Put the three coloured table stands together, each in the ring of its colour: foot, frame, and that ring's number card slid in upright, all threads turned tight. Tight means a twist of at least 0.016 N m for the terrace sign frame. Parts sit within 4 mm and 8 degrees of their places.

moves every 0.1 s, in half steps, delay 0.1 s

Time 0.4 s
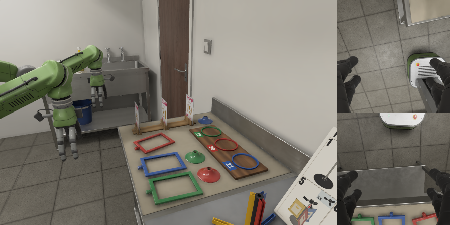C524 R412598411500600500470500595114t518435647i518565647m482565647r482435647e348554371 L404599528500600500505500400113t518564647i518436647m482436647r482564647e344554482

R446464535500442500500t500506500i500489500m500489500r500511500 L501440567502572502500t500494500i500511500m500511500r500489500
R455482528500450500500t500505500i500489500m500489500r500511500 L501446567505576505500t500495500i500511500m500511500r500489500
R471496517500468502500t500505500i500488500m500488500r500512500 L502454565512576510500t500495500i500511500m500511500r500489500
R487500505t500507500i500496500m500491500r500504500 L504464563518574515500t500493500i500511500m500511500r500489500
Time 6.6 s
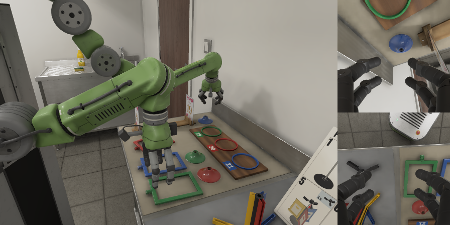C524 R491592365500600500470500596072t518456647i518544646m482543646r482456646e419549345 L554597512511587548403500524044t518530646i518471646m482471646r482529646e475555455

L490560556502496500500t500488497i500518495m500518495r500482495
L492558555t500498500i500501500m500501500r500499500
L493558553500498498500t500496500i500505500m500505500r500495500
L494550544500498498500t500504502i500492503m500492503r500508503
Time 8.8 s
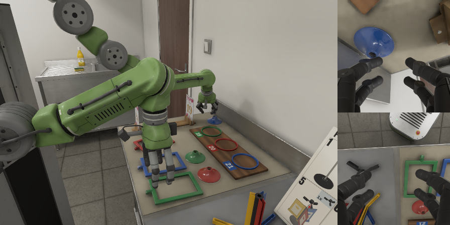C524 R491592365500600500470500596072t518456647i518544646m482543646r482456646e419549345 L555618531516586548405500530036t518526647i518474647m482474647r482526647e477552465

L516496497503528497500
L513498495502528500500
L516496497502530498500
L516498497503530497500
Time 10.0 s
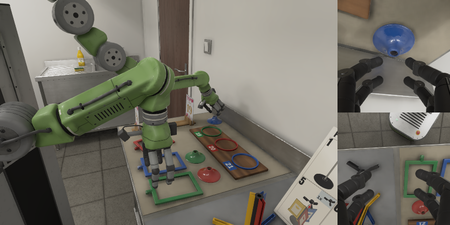C524 R491592365500600500470500596072t518456647i518544646m482543646r482456646e419549345 L566618529544583536437499578036t518526647i518474647m482474647r482526647e473555467

L497496497
L500498498
L505506503
L510514506
L507520505
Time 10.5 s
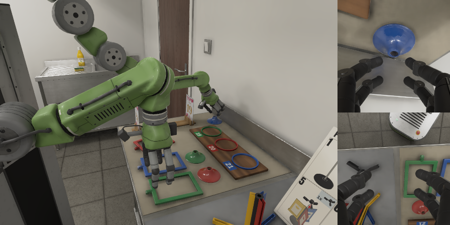C524 R491592365500600500470500596072t518456647i518544646m482543646r482456646e419549345 L566619529544583536437500578036t518526647i518474647m482474647r482526647e474554467

L502526502
L500522498
L498514498
hold
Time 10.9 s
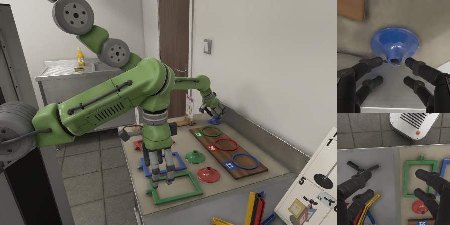C524 R491592365500600500470500596072t518456647i518544646m482543646r482456646e419549345 L568624530544583536437500578036t518526647i518474647m482474647r482526647e477551469

hold
hold
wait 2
Lt500497500i500503500m500503500r500497500
Lt500491500i500509500m500509500r500491500
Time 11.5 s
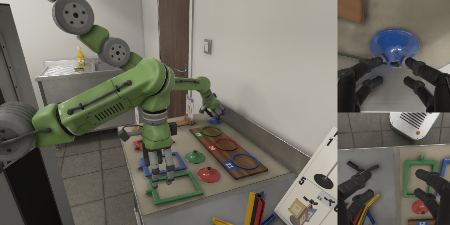C524 R491592365500600500470500596072t518456647i518544646m482543646r482456646e419549345 L568625530544583536437500578036t518526647i518474647m482474647r482526647e477550469

Lt500488500i500512500m500512500r500488500
Lt500498499i500504499m500504499r500496499
L497498497t500494497i500511495m500508496r500492496
Lt500488494i500519491m500513493r500487493
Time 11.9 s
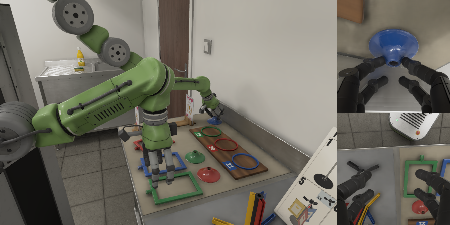C524 R491592365500600500470500596072t518456647i518544646m482543646r482456646e419549345 L568625530544583536437500578026t518520648i518478648m482484647r482516647e477550469

Lt500484493i500522490m500517492r500483492
L498496498i500521492m500512495r500488495
L496492499t500483494i500523491m500509497r500491497
L496486499
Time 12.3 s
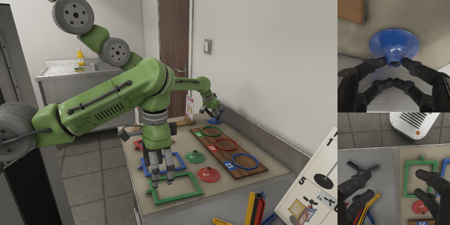C524 R491592365500600500470500596072t518456647i518544646m482543646r482456646e419549345 L568625530544583536437500578023t518519646i518481646m482494641r482506641e477550469

L498478498t500483493i500524490m500510496r500490496
L497462497t500482493i500525490m500510495r500490495
L498448490500502500500
L501450461500508498500
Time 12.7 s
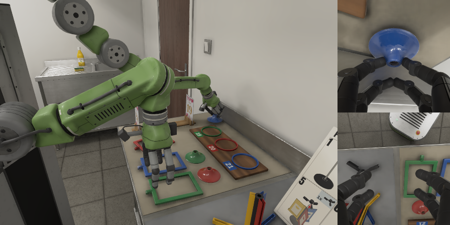C524 R491592365500600500470500596072t518456647i518544646m482543646r482456646e419549345 L568622530544583536437500578023t518519646i518481646m482494642r482506642e476552468

L505464431500514498500
L505482413500518500500
L508494406500520500500
L507500404500520500500
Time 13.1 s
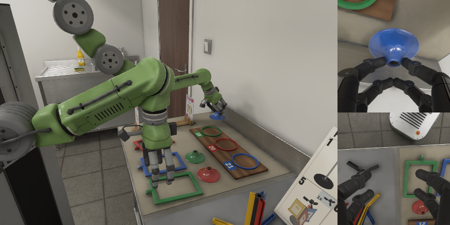C524 R491592365500600500470500596072t518456647i518544646m482543646r482456646e419549345 L569613517547582532444500583022t518519646i518481646m482494642r482506642e471558462

L509498404500520500500
L507498404500520500500
L508498406500520500500
L508500406498520500500
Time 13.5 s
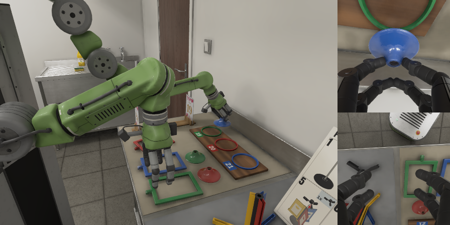C524 R491592365500600500470500596072t518456647i518544646m482543646r482456646e419549345 L571613497551582525457500590022t518519646i518481646m482494642r482506642e467563453

L508498406498520500500
L508496406500520500500
L507498404500520500500
L509498404500520498500
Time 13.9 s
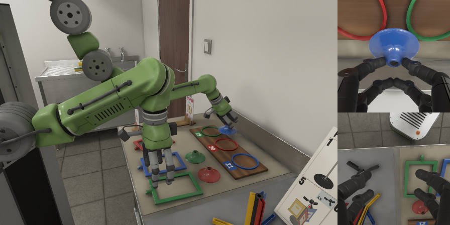C524 R491592365500600500470500596072t518456647i518544646m482543646r482456646e419549345 L573614476554583517471500596022t518519646i518481646m482494642r482506642e464565447

L508500406500520500500
L508496406500520500500
L508496406498520500500
L508498406498520500500
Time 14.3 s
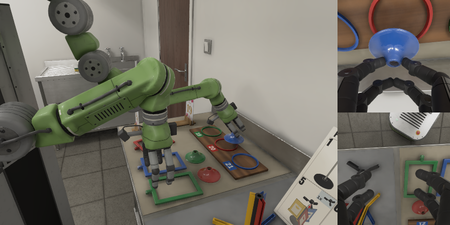C524 R491592365500600500470500596072t518456647i518544646m482543646r482456646e419549345 L576614456556582509485499599022t518519646i518481646m482494642r482506642e464566441

L510498406500520500500
L508500406500520498500e509502475
L507506412498520498500
L503522440498514500500
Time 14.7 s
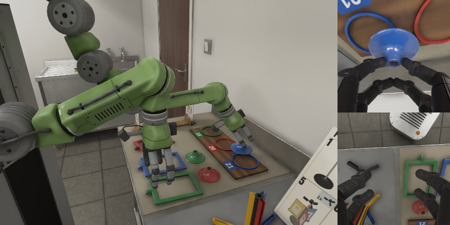C524 R491592365500600500470500596072t518456647i518544646m482543646r482456646e419549345 L578614435557582501500499600022t518519646i518481646m482494642r482506642e465566436

L502532471500506500500
L498526490
hold
hold
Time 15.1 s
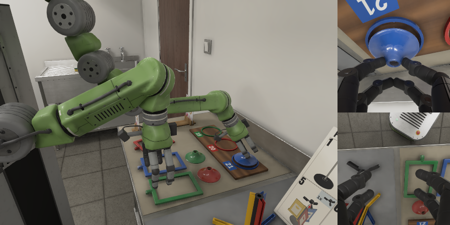C524 R491592365500600500470500596072t518456647i518544646m482543646r482456646e419549345 L579619426556583497506500600022t518519646i518481646m482494642r482506642e466566433

hold
L496500501
L497504503
L497508503
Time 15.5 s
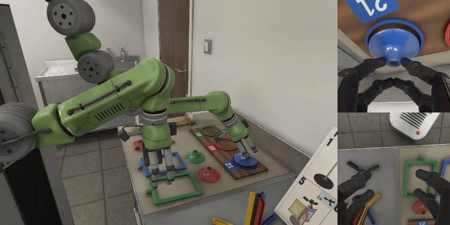C524 R491592365500600500470500596072t518456647i518544646m482543646r482456646e419549345 L578619427557582497506500600022t518519646i518481646m482494642r482506642e466566434

L498508500
L498506498
L498502498
hold
